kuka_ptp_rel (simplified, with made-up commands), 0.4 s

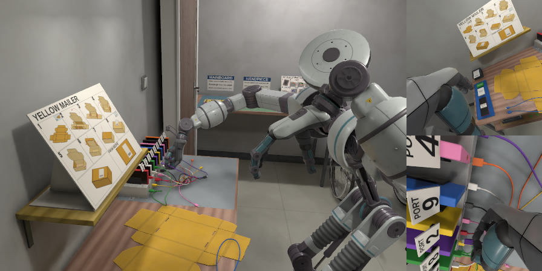R joints 107 71 -98 90 -54 46 -58, 773 -391 94, 52 83 -20, -19 -12 -97, 0, tips 21 52 134, 27 68 137, 9 54 88. L joints 25 82 51 130 92 -101 35, 458 449 479, 0 0 -100, -100 0 0, 119, tips 21 14 152, 30 -130 154, 6 -130 154. Torso joints 422. Base. Camera 730 1137 825, -9 -93 -35, -100 9 2

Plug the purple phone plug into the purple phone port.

R: PTP_REL {A1 -6.17, A2 -0.45, A3 4.09, A4 -4.36, A5 16.92, A6 1.34, A7 -15.51}
L: PTP_REL {A1 0.14, A2 0.03, A3 0.16, A4 -0.10, A5 0.14, A6 -0.12, A7 -0.05}
SET_torso({t1 -1.4})
